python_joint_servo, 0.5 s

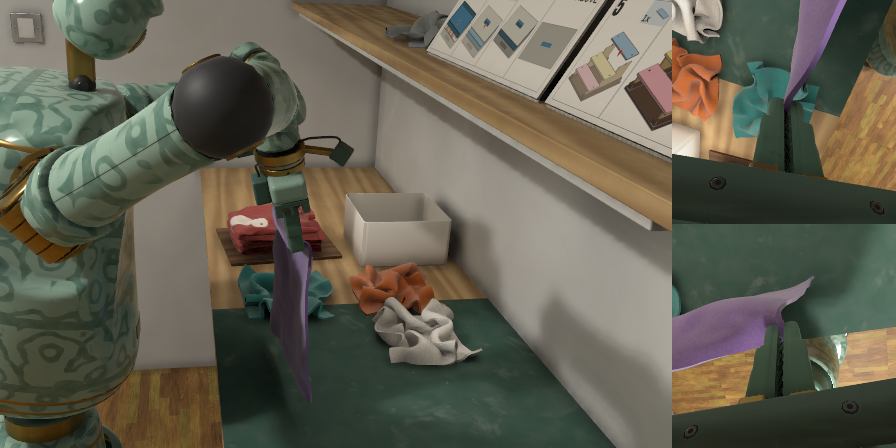R joints 144 42 -113 132 -94 79 -119, 391 -128 297, 20 14 -97, 2 -99 -14, 2. L joints 107 35 -72 129 144 -133 54, 391 122 299, 21 1 -98, -98 -2 -21, 3. Torso joints 272. Base. Camera 240 -1108 693, 20 92 -35, 98 -19 5
right.servo_j([2.510, 0.737, -1.973, 2.305, -1.643, 1.373, -2.083])
right.gripper.move(0.002)
left.servo_j([1.859, 0.616, -1.257, 2.256, 2.519, -2.316, 0.935])
left.gripper.move(0.003)
torso.move(0.272)
base.move(0.000, 0.000, 0.000)

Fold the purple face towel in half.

right.servo_j([2.525, 0.776, -1.988, 2.315, -1.649, 1.393, -2.121])
right.gripper.move(0.000)
left.servo_j([1.857, 0.631, -1.255, 2.264, 2.519, -2.316, 0.928])
left.gripper.move(0.000)
